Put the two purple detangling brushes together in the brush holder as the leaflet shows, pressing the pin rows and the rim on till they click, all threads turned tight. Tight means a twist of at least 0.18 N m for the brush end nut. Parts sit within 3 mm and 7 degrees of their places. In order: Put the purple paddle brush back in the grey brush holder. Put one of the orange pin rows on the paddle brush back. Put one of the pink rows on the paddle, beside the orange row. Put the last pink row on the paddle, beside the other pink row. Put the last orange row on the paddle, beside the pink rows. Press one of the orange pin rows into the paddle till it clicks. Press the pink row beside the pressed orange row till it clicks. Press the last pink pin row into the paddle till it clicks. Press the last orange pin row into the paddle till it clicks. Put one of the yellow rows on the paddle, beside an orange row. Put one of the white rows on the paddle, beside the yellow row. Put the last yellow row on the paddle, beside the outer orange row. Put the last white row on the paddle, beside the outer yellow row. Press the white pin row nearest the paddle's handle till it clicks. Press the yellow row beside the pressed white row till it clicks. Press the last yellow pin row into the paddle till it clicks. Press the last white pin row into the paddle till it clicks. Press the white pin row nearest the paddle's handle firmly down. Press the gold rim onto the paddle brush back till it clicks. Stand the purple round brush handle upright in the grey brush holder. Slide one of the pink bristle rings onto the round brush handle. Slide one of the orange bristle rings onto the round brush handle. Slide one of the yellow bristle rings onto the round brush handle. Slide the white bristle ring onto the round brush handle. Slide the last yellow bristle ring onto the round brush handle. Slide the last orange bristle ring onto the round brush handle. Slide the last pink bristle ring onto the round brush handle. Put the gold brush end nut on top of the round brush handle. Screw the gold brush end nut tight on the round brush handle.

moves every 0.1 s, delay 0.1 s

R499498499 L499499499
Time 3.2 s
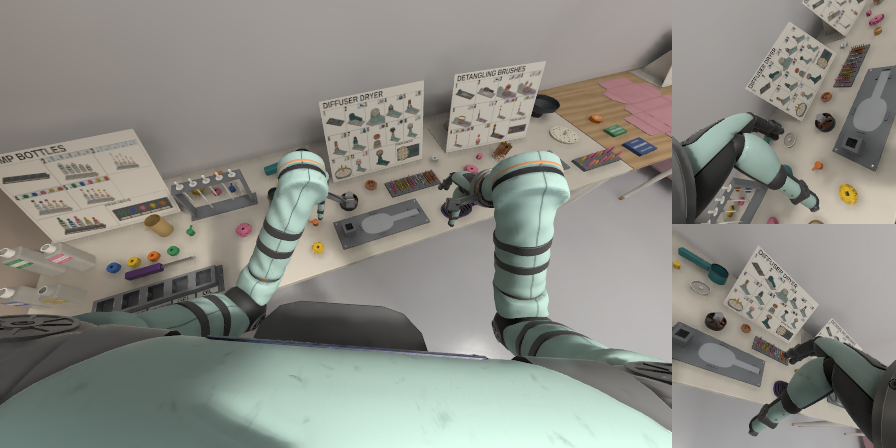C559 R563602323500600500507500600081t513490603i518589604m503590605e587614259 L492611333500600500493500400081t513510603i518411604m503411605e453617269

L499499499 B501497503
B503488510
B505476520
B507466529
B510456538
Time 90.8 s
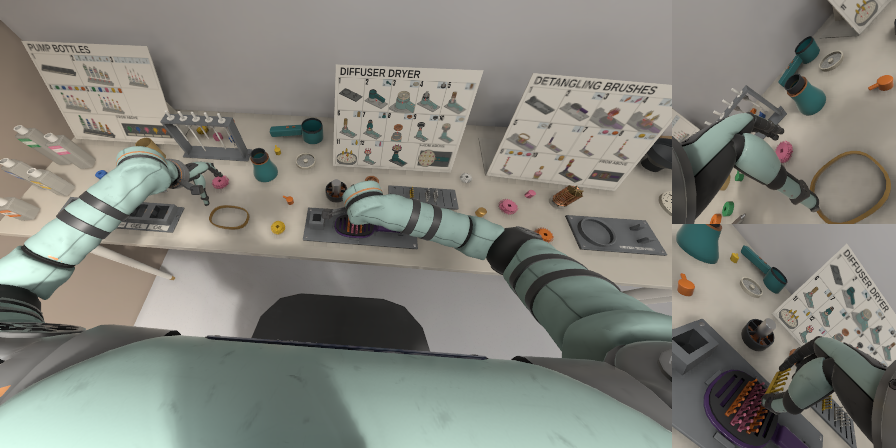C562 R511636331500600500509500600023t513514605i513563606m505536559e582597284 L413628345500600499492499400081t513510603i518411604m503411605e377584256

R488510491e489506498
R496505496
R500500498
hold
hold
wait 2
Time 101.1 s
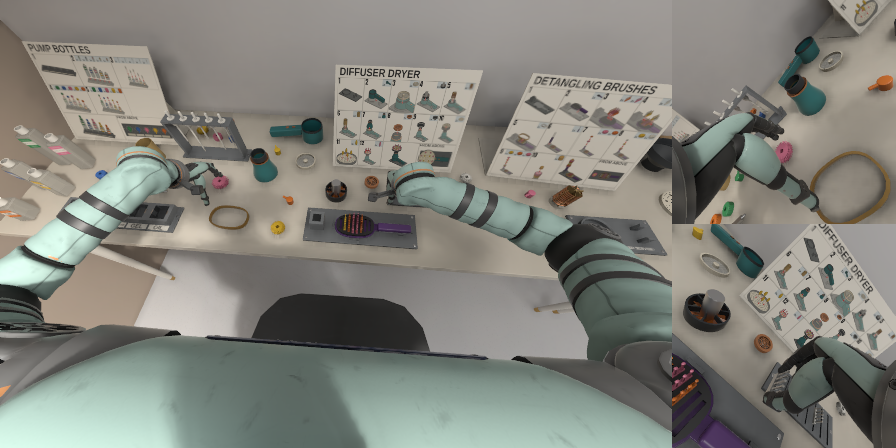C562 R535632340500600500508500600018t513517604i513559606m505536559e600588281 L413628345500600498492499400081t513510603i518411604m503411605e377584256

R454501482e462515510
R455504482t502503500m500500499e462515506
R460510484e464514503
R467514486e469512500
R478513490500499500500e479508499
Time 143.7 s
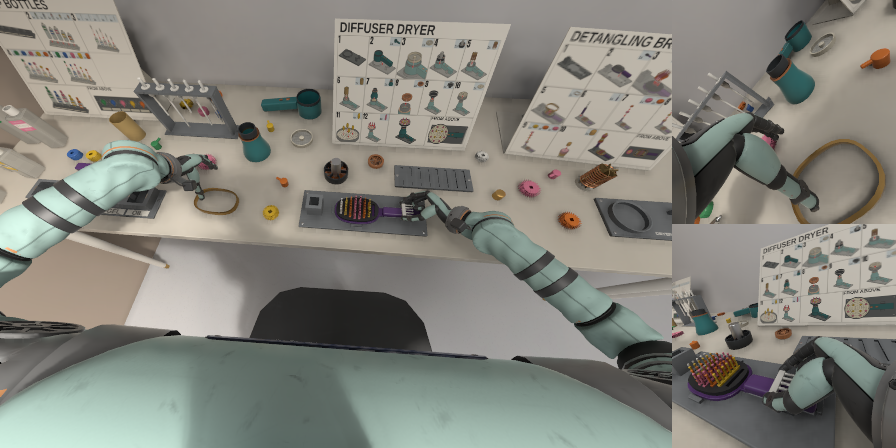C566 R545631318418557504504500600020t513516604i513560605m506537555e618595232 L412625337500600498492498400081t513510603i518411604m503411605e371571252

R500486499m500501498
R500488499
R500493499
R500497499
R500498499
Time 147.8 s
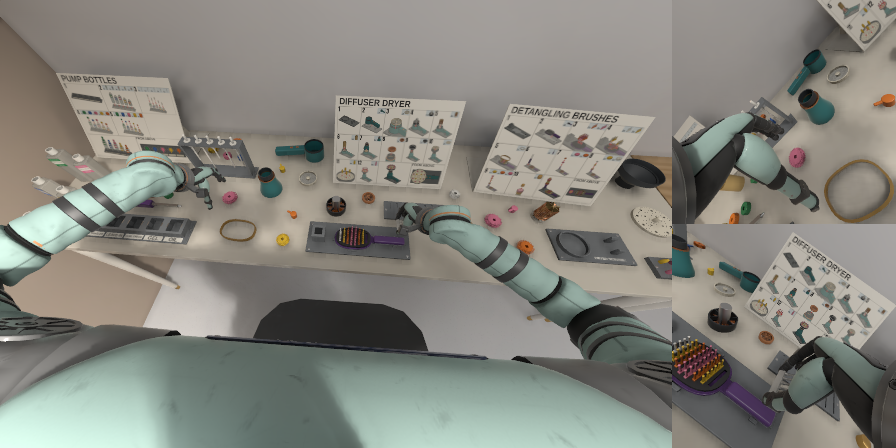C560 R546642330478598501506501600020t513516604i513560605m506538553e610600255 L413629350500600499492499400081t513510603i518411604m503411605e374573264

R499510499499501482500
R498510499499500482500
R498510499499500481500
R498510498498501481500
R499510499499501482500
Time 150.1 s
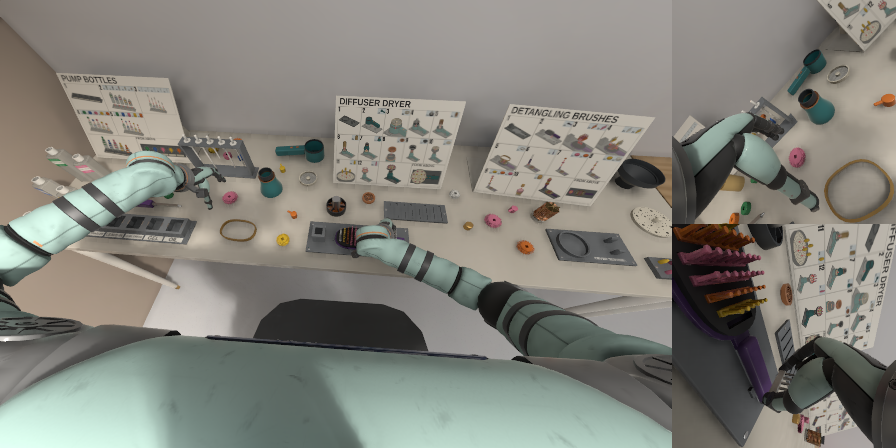C560 R547662330556582495508500600020t513516604i513560605m506538553e581611267 L413629350500600499492499400081t513510603i518411604m503411605e374573264

R501505499
hold
R501501499
hold
hold
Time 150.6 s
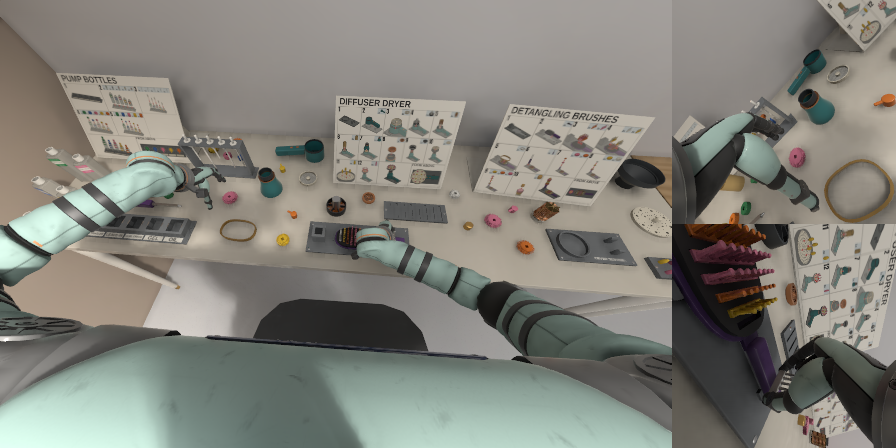C560 R547665330556583495508500600020t513516604i513560605m506538553e581612267 L413629350500600499492499400081t513510603i518411604m503411605e374573264

hold
Rt500505499i500496499
Rt501500500i500499500
Rt500499500i500501500
Rt500498500i500502500
Rt499498500i500502500
Rt500497500i500503500
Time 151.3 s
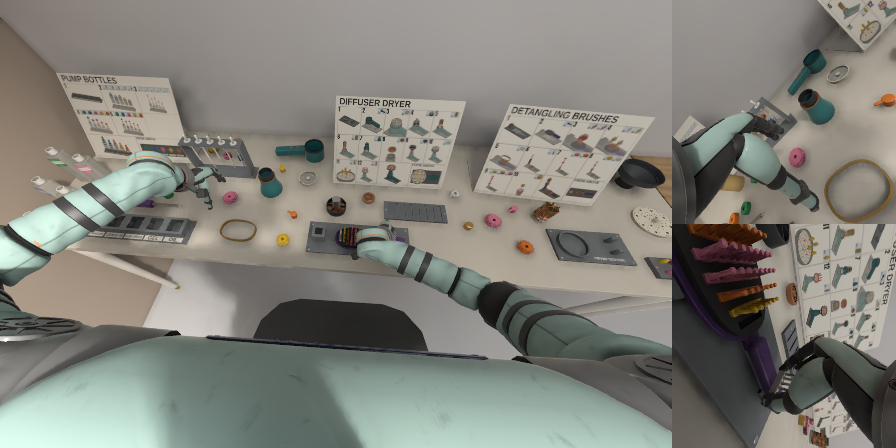C560 R547665330555583495508500600023t513514604i512562605m506538553e581611267 L413629350500600499492499400081t513510603i518411604m503411605e374573264

Rt500493500i501508500m500499504
Rt500495500i500507500m500499506
Rt500497500i500505500m500499506
Rm500500505
Rm500500504
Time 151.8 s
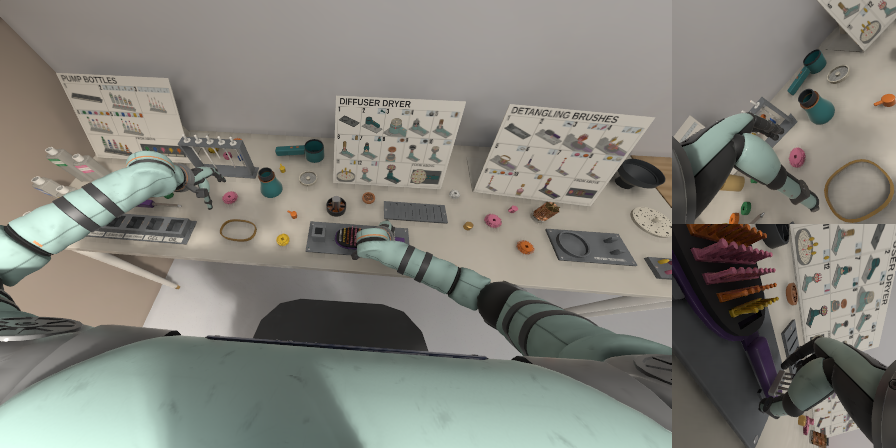C560 R547665330555583495508500600032t513508605i513569606m506536558e581611267 L413629350500600499492499400081t513510603i518411604m503411605e374573264

hold
hold
hold
R499496499
R496492499
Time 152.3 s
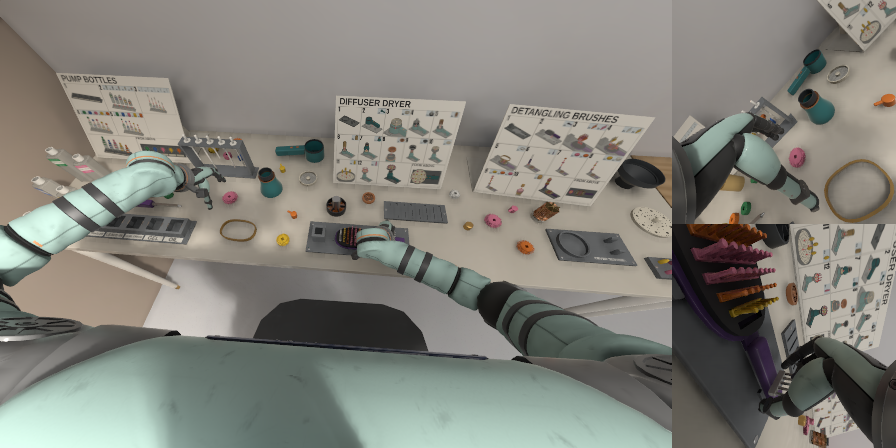C560 R547665330555583495508500600032t513508605i512570606m506536562e581611267 L413629350500600499492499400081t513510603i518411604m503411605e374573264

R493487500
R491483500
R490482500e492500504
R490483500
R492487500
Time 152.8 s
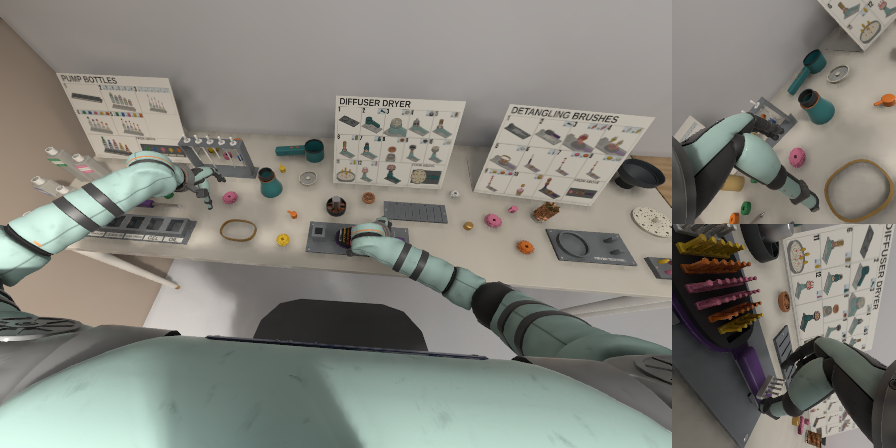C560 R542658330555583495508500600032t513508605i512570606m506536562e578612268 L413629350500600499492499400081t513510603i518411604m503411605e374573264

R495491500
hold
hold
hold
hold
R502498498500500502500t500503500i500498500
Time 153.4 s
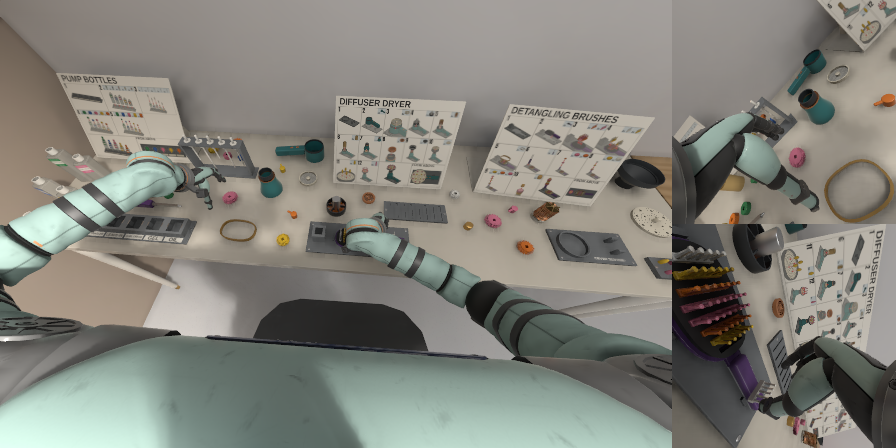C560 R540654330555583495508500600032t513508605i512570606m506536562e576612268 L413629350500600499492499400081t513510603i518411604m503411605e374573264

R504498498500500506500
R507498499501500510500t500503500i500497500m500500499
R509498499502500514500t499500500i500499500m500500501 L501498499
R510498498501500516500t500503500i501497500m500500499
R510498498501500517500t500502500i500499500m499500501e528492494
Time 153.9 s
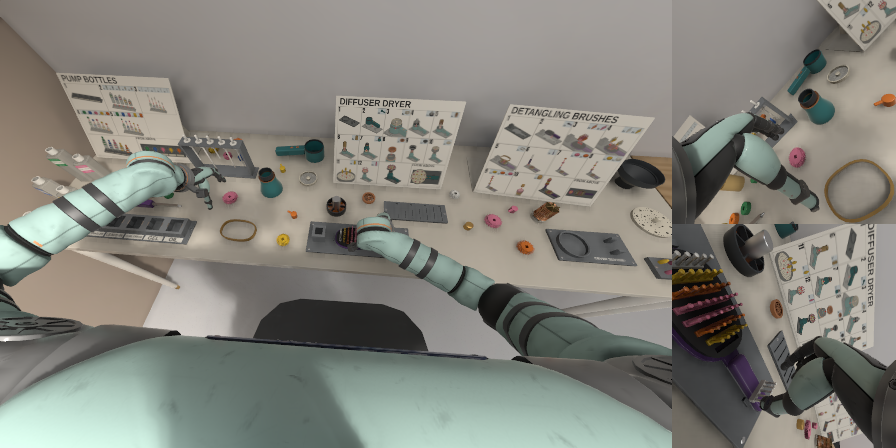C560 R542654330543590496508500600029t513511605i513567606m506536562e583612266 L413629350500600499492499400081t513510603i518411604m503411605e374573264

R510499498502501517500t500503500i500496500m499500500e529490494
R511499498502501517500t500501500i499500500m500500501
R510498499501500516500
R509498499501500515500t500499500i500501500
R508499498501500512500
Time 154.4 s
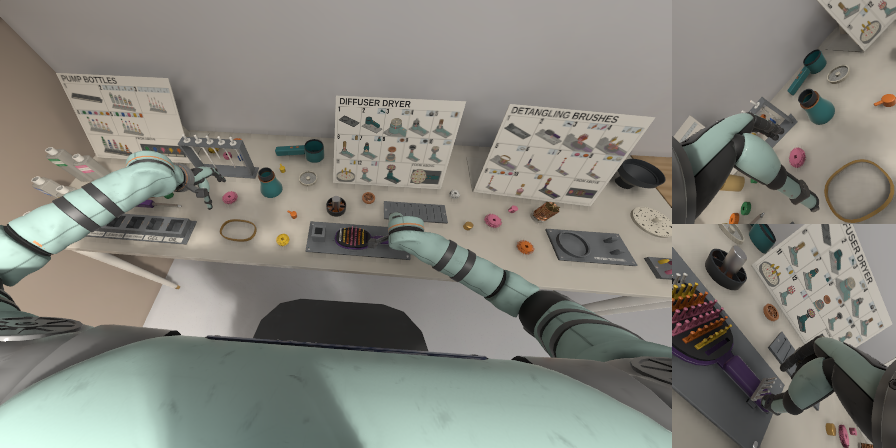C560 R546654330513599499509500600025t513513605i512566606m505536562e598607262 L413629350500600499492499400081t513510603i518411604m503411605e374572264

R505498499501500508500
R503499499
hold
hold
hold
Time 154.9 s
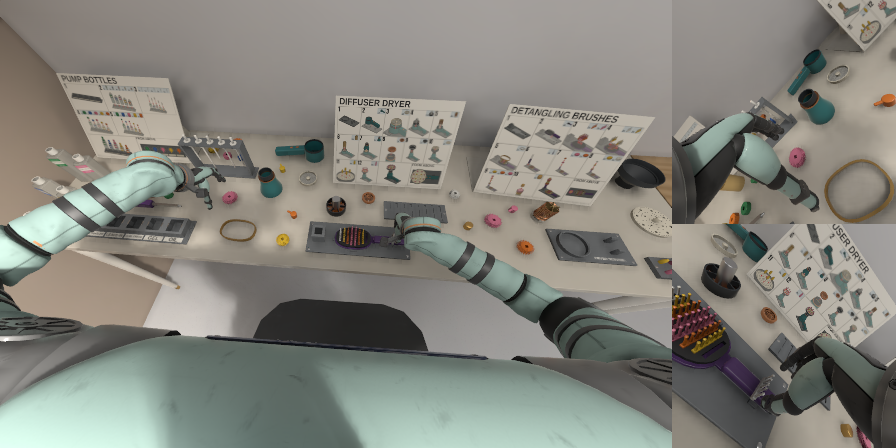C560 R547654330500600500509500600026t513512605i513566606m505536563e603604259 L413629350500600499492499400081t513510603i518411604m503411605e374572264

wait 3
R500501499
R499504499
R498508498500499501500
R498510498
R500510499
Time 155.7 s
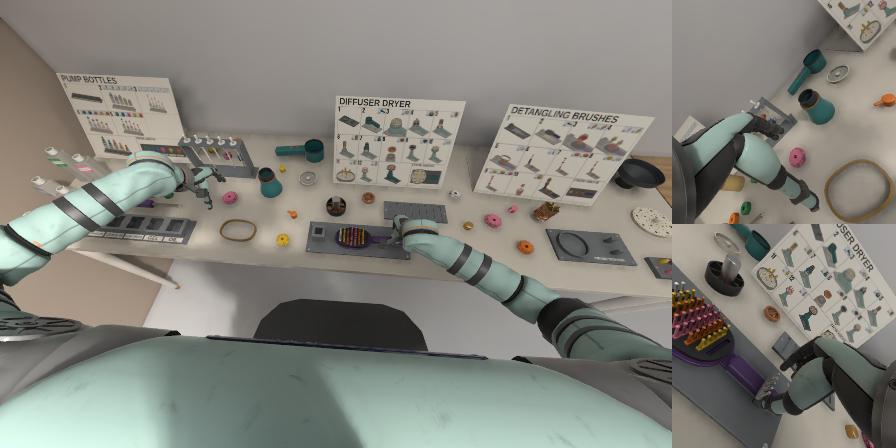C560 R547657329500600499508501600026t513512605i513566606m505536563e603605259 L413629350500600499492499400081t513510603i518411604m503411605e374572264

R501509499
R500506499501500500500
R501503499
R501501499
hold
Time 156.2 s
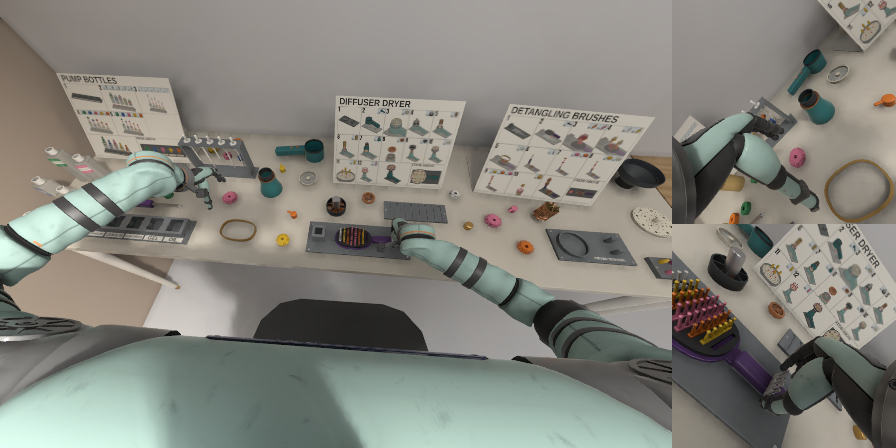C560 R547662329500600500508500600026t513512605i513566606m505536563e601606258 L413629350500600499492499400081t513510603i518411604m503411605e374572264

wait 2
Rt500505500i500494500
hold
Rt500505500i500494500
Rt500505500i500494500
Rt500501500i500496500
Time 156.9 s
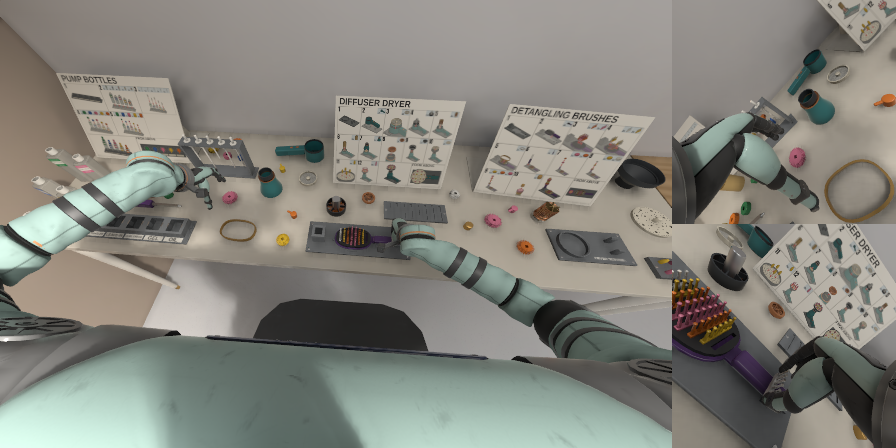C560 R547662329500600500508500600020t513516605i513561606m505536563e601606258 L413629350500600499492499400081t513510603i518411604m503411605e374572264

Rt500503499i500496499m500500499
Rm500500498
Rt500506499i500495499
Rm500500498
hold
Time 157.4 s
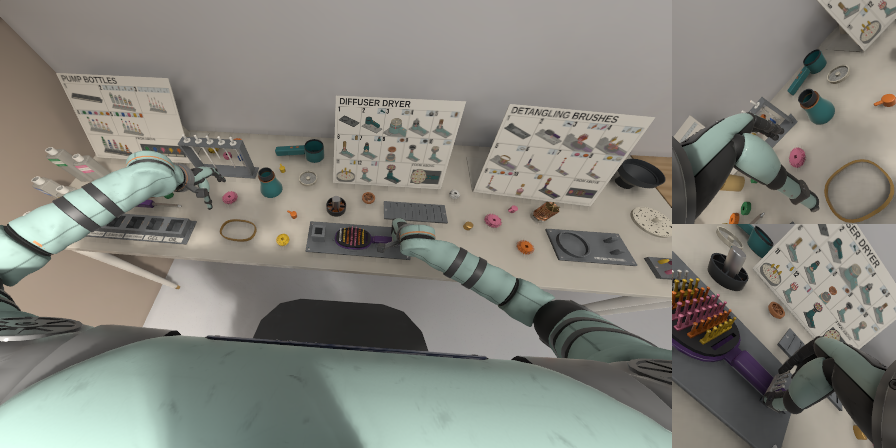C560 R547662329500600500508500600018t513517604i512559605m506536561e601606258 L413629350500600499492499400081t513510603i518411604m503411605e374572264

hold
R500494499
R499489499
R492485500e497499506
R484484501e491502510
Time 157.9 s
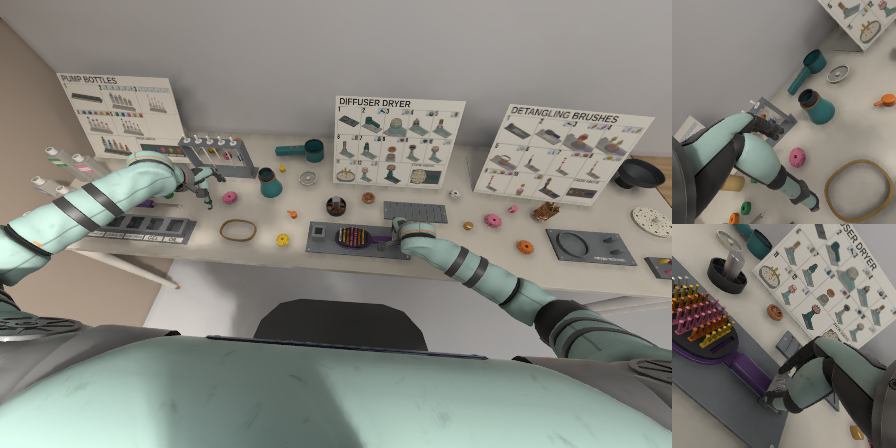C560 R546659329500600500508500600017t513518604i512559606m506536560e602606258 L413629350500600499492499400081t513510603i518411604m503411605e374573264

R474488503t500504500i501495499m500500499e481507512
R466494503e473510512
R466497503e471510512
R469499502500501500500e473508510
R479500501
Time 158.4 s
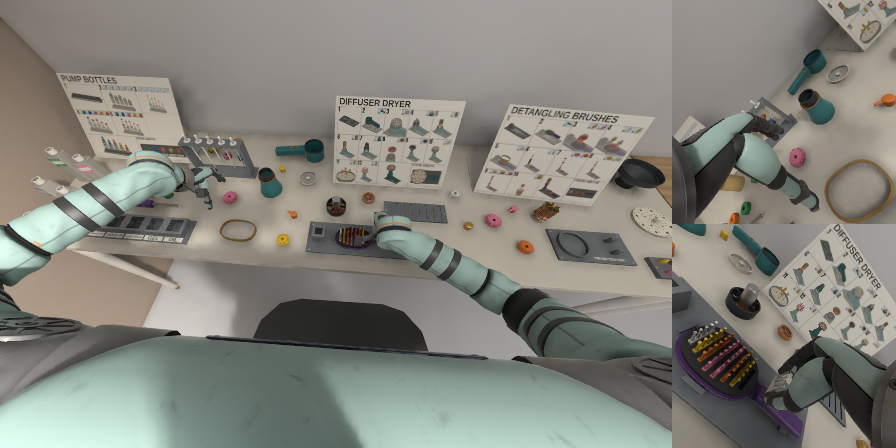C560 R530655331500600500508500600018t512517605i512558605m506536559e591609264 L413629350500600499492499400081t513510603i518411604m503411605e374572264

R489500500500500500500
R496500499
hold
R501499499
hold
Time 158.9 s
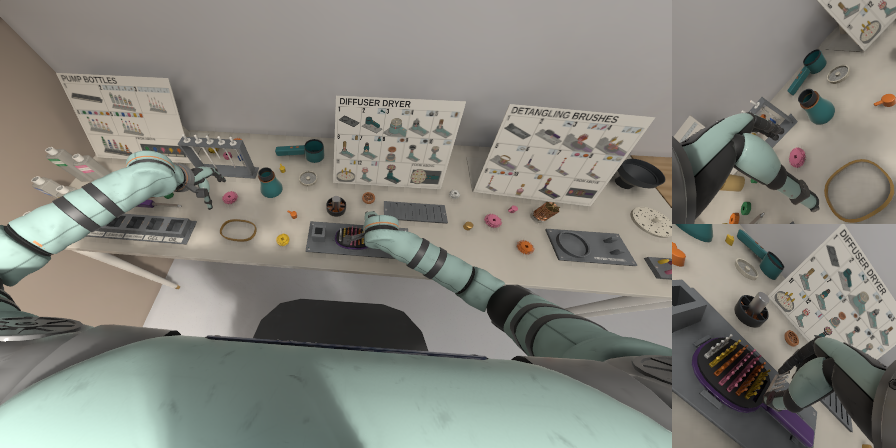C560 R525656332500600500509500600018t512517605i512558605m506536559e585611266 L413629350500600499492499400081t513510603i518411604m503411605e374572264

hold
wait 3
R501501499
R501504500500500499500
R500508500499500499500
R500511500499500499500
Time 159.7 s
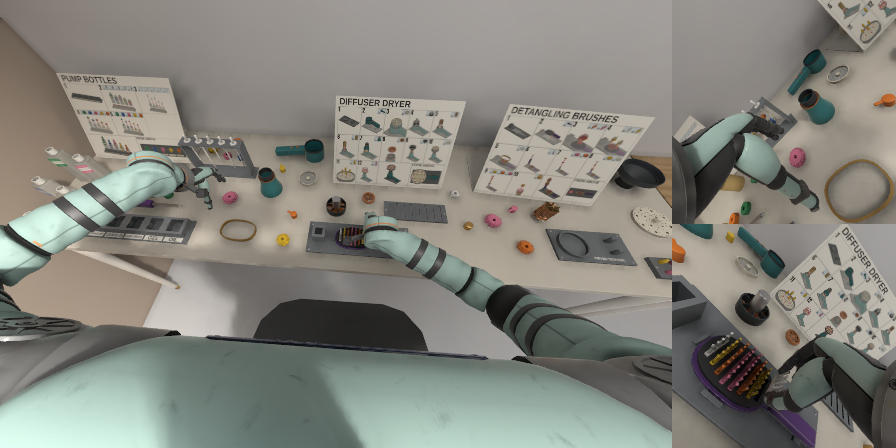C560 R525657332501600499509500600018t512517605i512558605m506536559e585611266 L413629350500600499492499400081t513510603i518411604m503411605e374572264

R501511500
R501509499
R501506499
R501504499
R501503499
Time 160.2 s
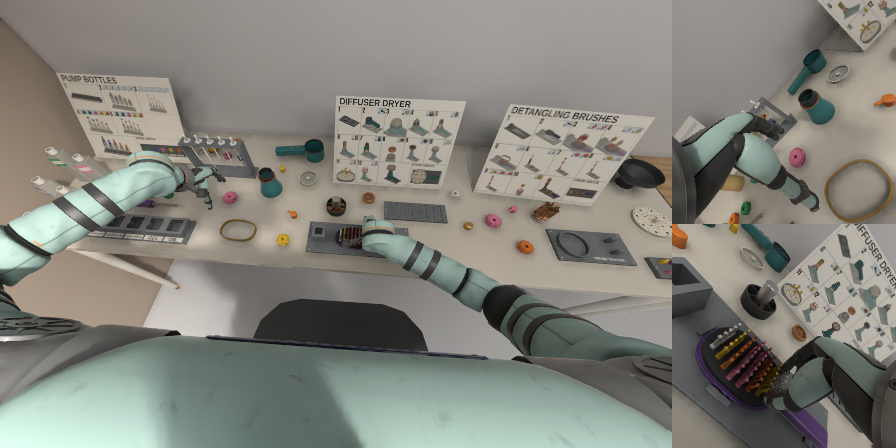C560 R525663332502600499509501600018t512517605i512558605m506536559e583612266 L413629350500600499492499400081t513510603i518411604m503411605e374572264

hold
R501500499
hold
hold
hold
Rt500502500i500498500
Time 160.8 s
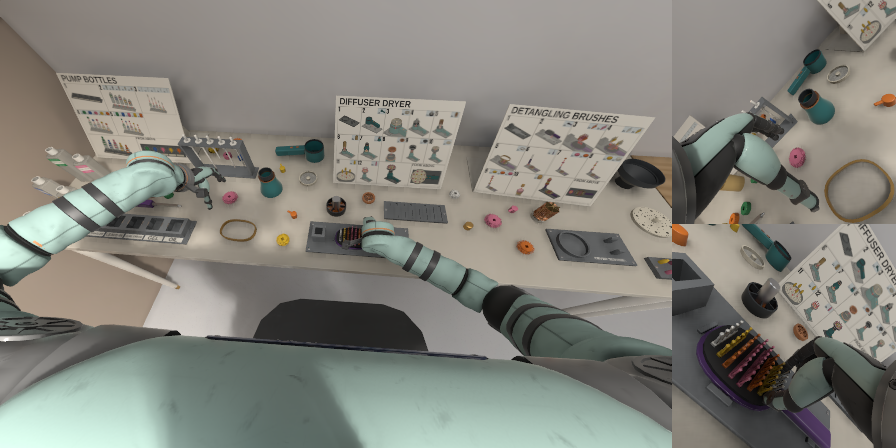C560 R525664332502600499509501600018t512517605i512559606m506536559e583612266 L413629350500600499492499400081t513510603i518411604m503411605e374572264

Rt500501500i500499500
Rt500499500i500501500
Rt500498500i500502500
Rt500497500i500502500
Rt500497500i500503500
Rt500496500i500506500m500500501
Rt500498500m500500502
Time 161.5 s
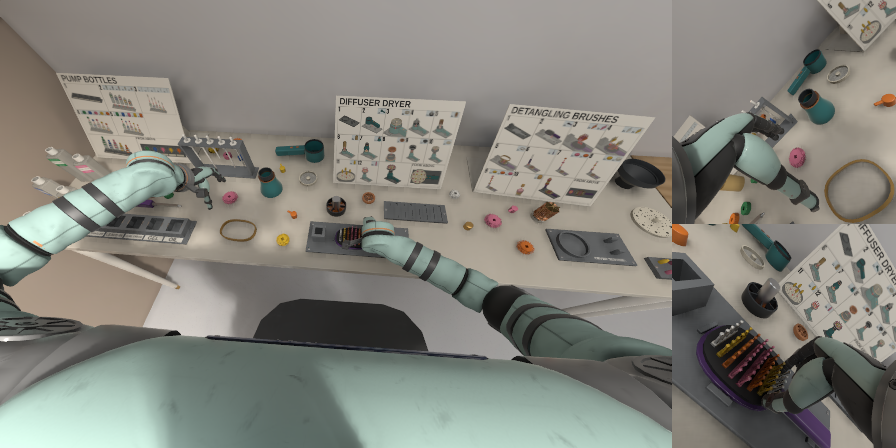C560 R525664332502600499509501600023t512513605i512562606m506536559e583612266 L413629350500600499492499400081t513510603i518411604m503411605e374572264

Rm500500503
hold
hold
hold
R500495499
R500491499
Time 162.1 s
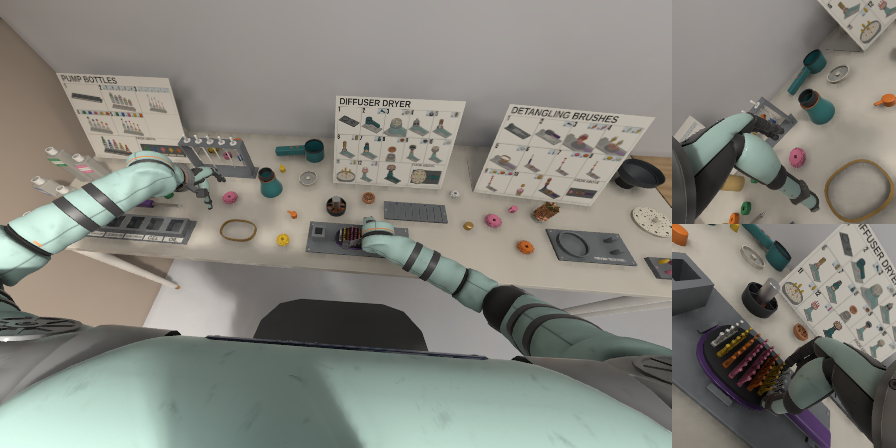C560 R525664332502600499509501600027t512512605i512566606m506536562e583612266 L413629350500600499492499400081t513510603i518411604m503411605e374572264

R501487499
R501485499e503497503
R501487499
R501490500
hold
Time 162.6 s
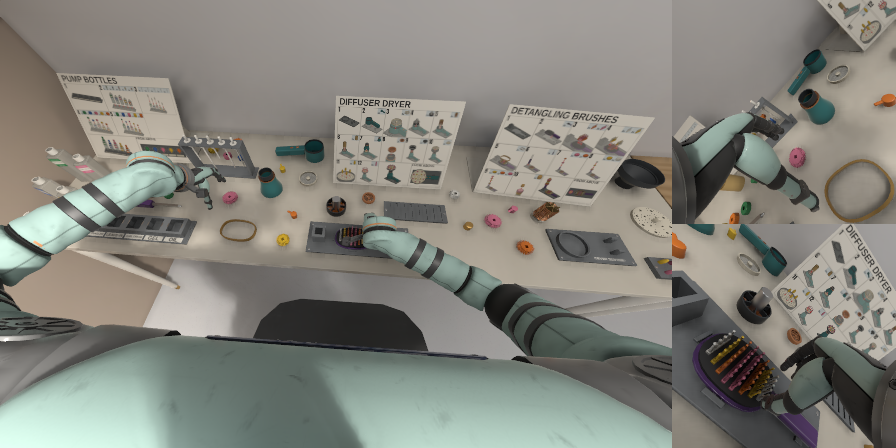C560 R525658332502600499509501600027t512512605i512566606m506536562e584611266 L413629350500600499492499400081t513510603i518411604m503411605e374573264

R501497499
hold
hold
Rt508495500i505496500m499493500
Rt515481499i506489501
Rt515480498i505480496
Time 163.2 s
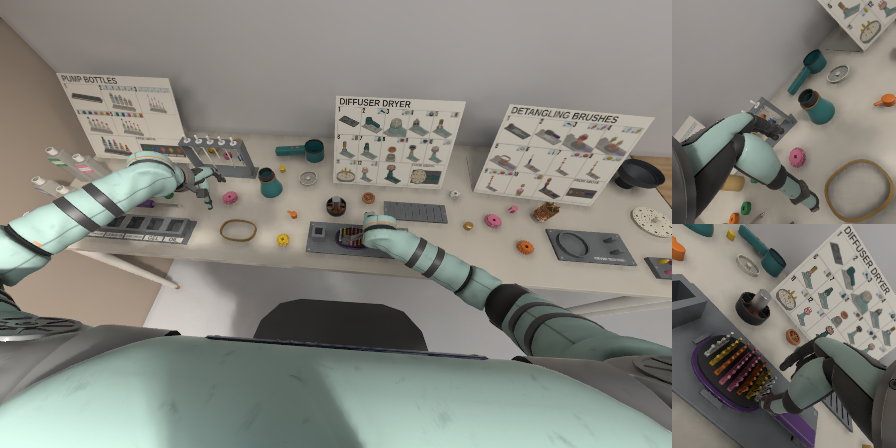C560 R525657332502600499509501600027t516509605i515564606m505533562e584611266 L413629350500600499492499400081t513510603i518411604m503411605e374573264

Rt515482496i502480495
Rt515491495i499481493
Rt516496495i498483490
Rt516499495i498487491
Rt515500495i499491492
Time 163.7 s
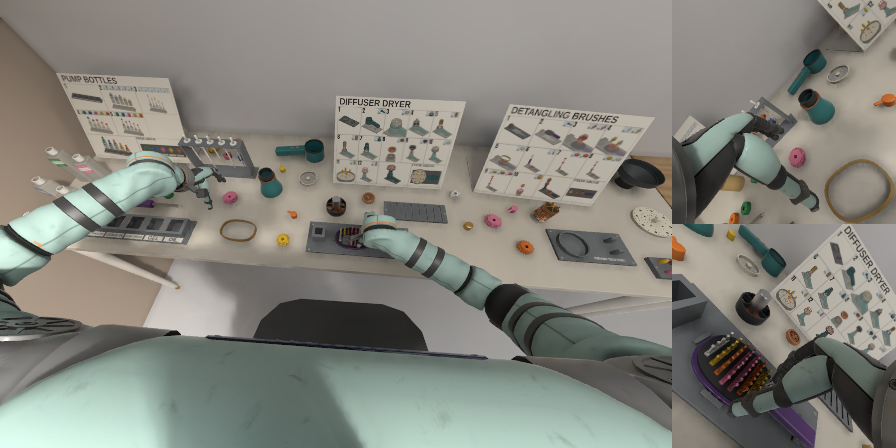C560 R525657332502600499509501600030t544489599i517533595m505530562e584611266 L413629350500600499492499400081t513510603i518411604m503411605e374573264

Rt514501494i499495493
Rt515502493i500496494
Rt515503492i500497494
Rt514503492i500498494
Rt514504491i500499495
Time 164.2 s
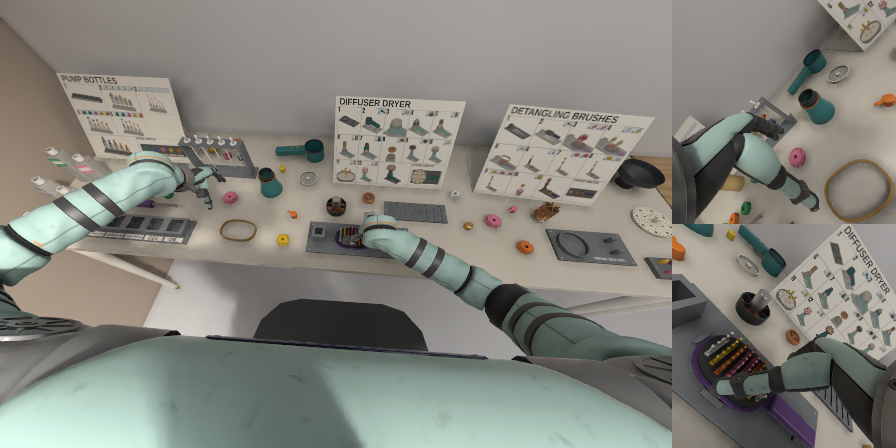C560 R525657332502600499509501600025t564491590i516526586m505530562e584611266 L413629350500600499492499400081t513510603i518411604m503411605e374573264

R501498499500498500500t514504490i500499495
R501497499500495500500t513504489i500499495
R502497499500490500500t512505488i500500495
R502497498500486501500t512506487i500500494
R502497498500484501500t510506487i500500495
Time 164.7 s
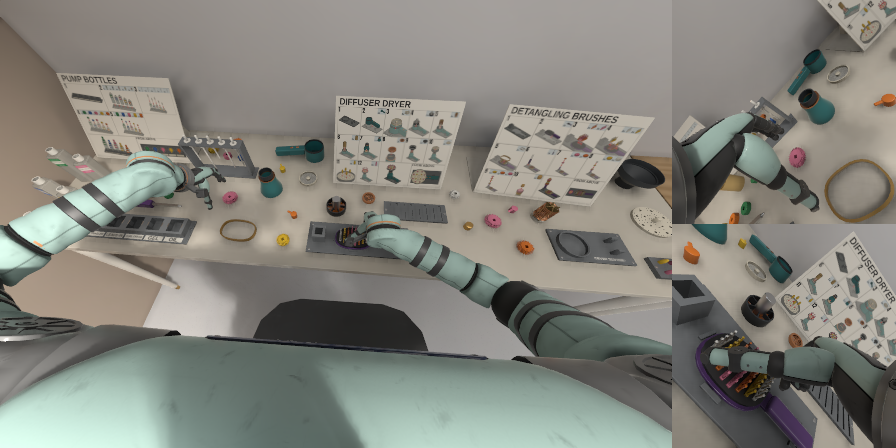C560 R526657332502600499498501600017t585497573i516525577m505530562e587610267 L413629350500600499492499400081t513510603i518411604m503411605e374573264

R503498498500483500500t509506487i500500494
R503498499500482500500t508506486i500501495
R503498498500482501500t507506487i500501495
R503498498499482501500t506506486i500502495
R503498498499482501500t505507486i500502495e515481512
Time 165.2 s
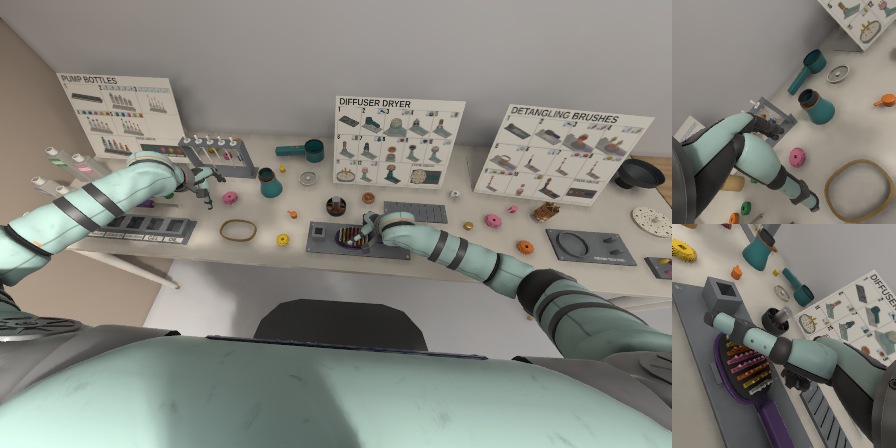C560 R526656331502600500465501594008t598507552i516526568m505530562e596603271 L413629350500600499492499400081t513510603i518411604m503411605e374573264

R503498499500482501500t504507485i500502495
R503499499500482501500t503506489
R503498498499483501500
R502498498499483501500
R503499498500482500500
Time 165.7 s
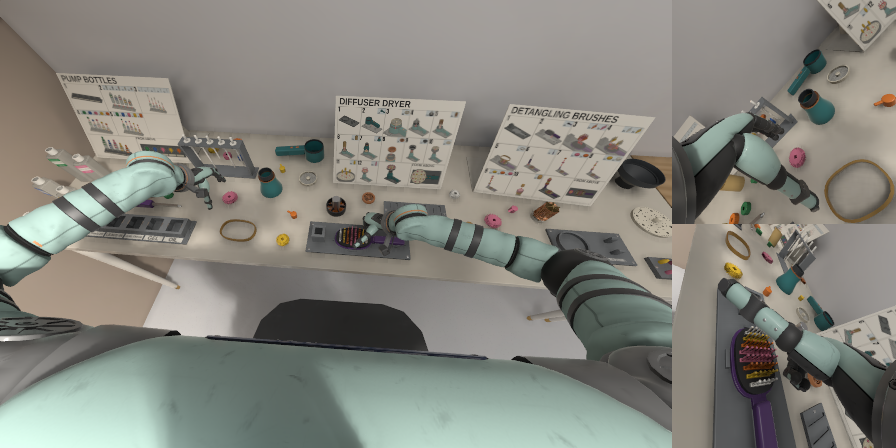C560 R527656331501600500435501576001t604515535i516528563m505530562e603593276 L413629350500600499492499400081t513510603i518411604m503411605e374572264

R503498498500482500500
R503498499499482501500
R502498499499482501500
R502498498499482500500
R503498498500482500500
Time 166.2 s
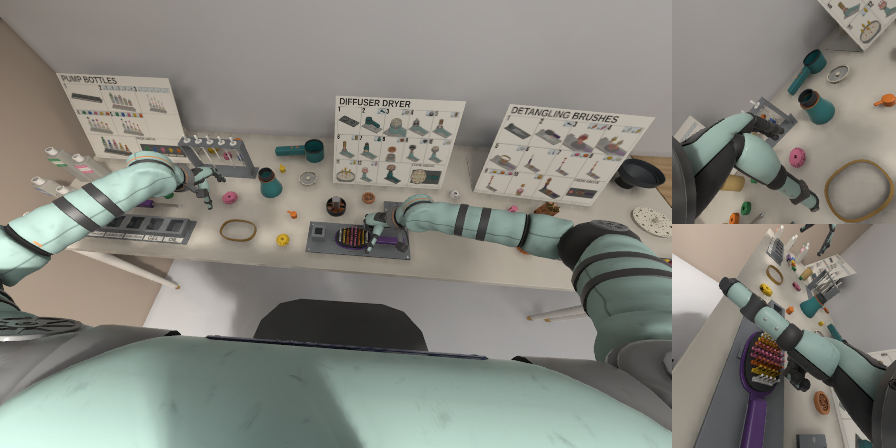C560 R528656330501600500413501550001t604516535i516528563m505530562e605582284 L413629350500600499492499400081t513510603i518411604m503411605e374572264

R503498498500483501500
R503498498499483500500
R503499498499483500500
R502499498500484501500
R501498498500488501500
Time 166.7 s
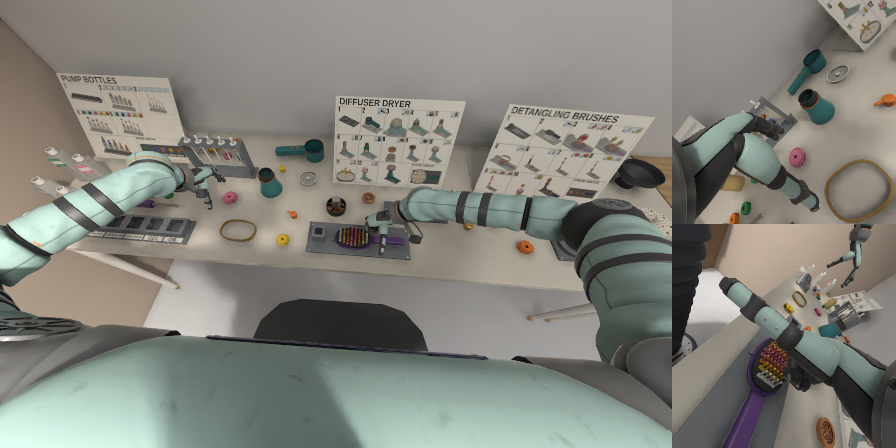C560 R530656330500600500402500519000t604516535i516528563m505530562e603575289 L413629350500600499492499400081t513510603i518411604m503411605e374572264

R501498498500492500500
R500498499500496500500
hold
hold
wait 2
R501504499
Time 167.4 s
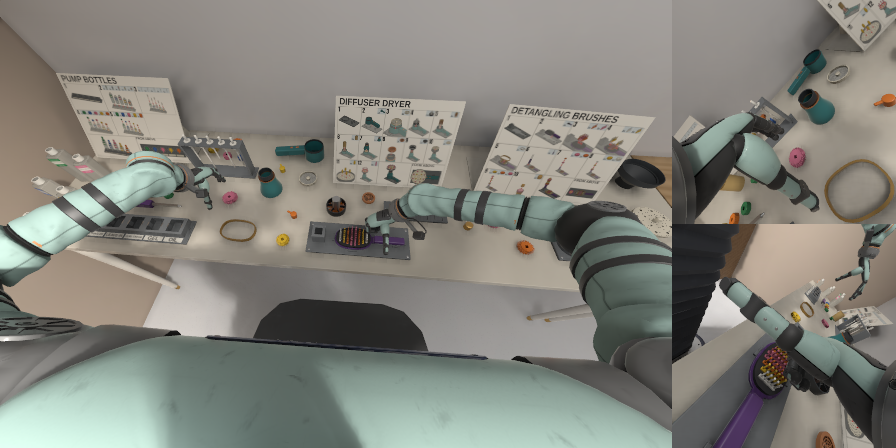C560 R530655330500600500400500509000t604516535i516528563m505530562e602577289 L413629350500600499492499400081t513510603i518411604m503411605e374572264

R501510498
R501515498e494508500
R501516499
R501512499
R501507499
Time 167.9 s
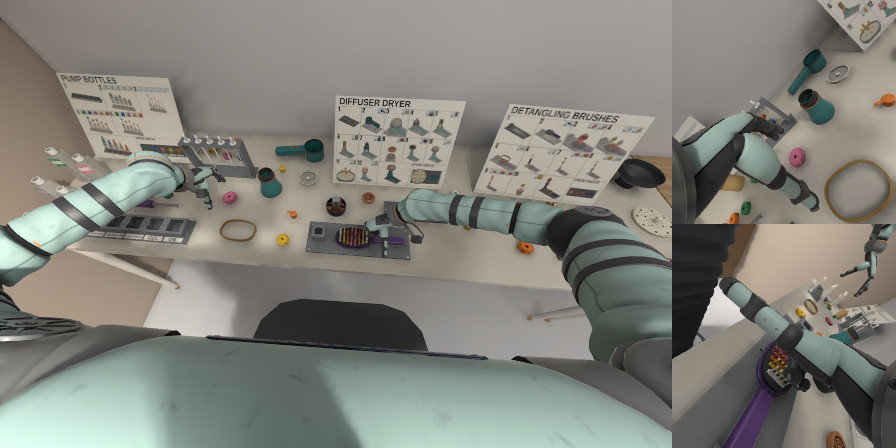C560 R530662330500600500400500509000t604516535i516528563m505530562e600581289 L413629350500600499492499400081t513510603i518411604m503411605e374572264

R501506499
R500506499
R500506499
R501506499
R501508498m500500501
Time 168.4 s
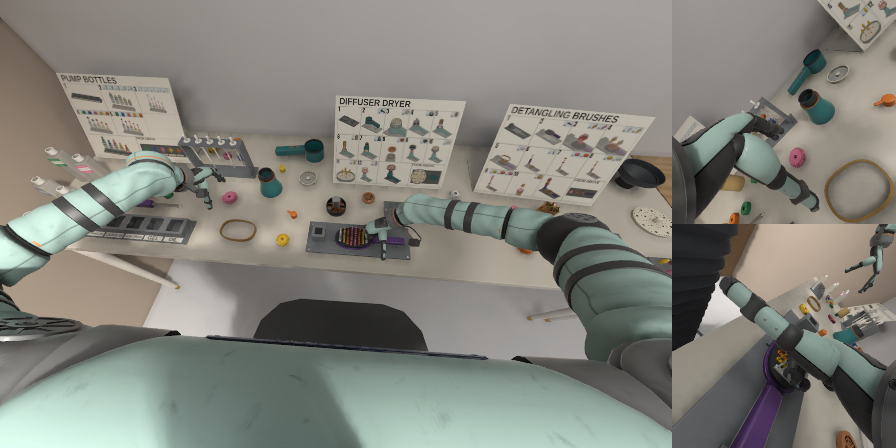C560 R530666330500600500400500509000t604516535i516528563m505529561e598584288 L413629350500600499492499400081t513510603i518411604m503411605e374572264

R501511498500499499500m500501503
Rm500501505
Rm500503508
R503505498m500504510
R503499498m500505511
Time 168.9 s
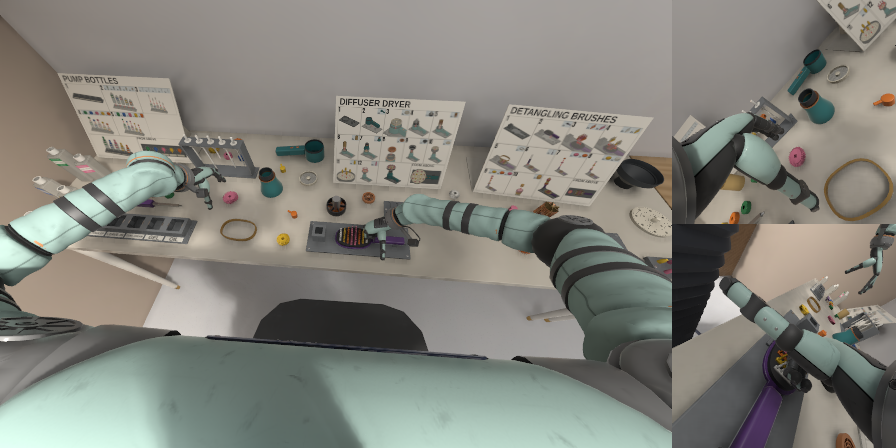C560 R529666331499600501400499508000t604516535i516528563m505528560e598585289 L413629350500600499492499400081t513510603i518411604m503411605e374573265

R502495498m500506509
R499492498m500504504
R493493497m500500496
R490496496m500497493
R493501497m500496493
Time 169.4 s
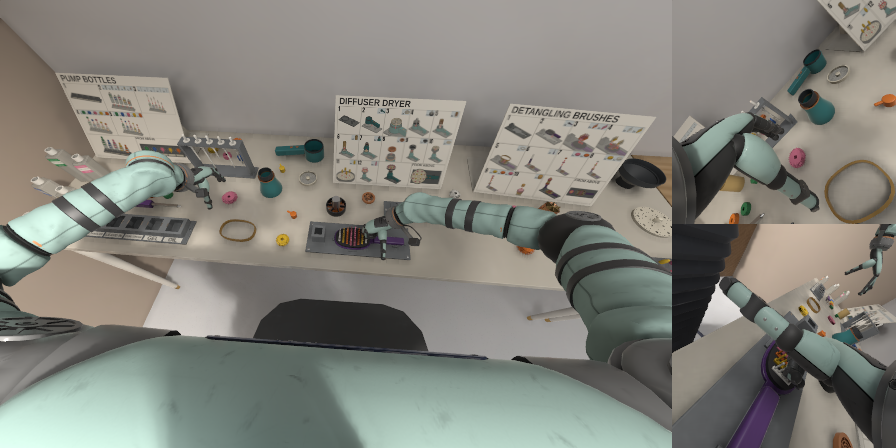C560 R529664329500600500400500508002t604516535i516528563m505534569e599583288 L413629350500600499492499400081t513510603i518411604m503411605e373572263

R497504499
R500506499
R501506499
R502508498
R502511498m500500502
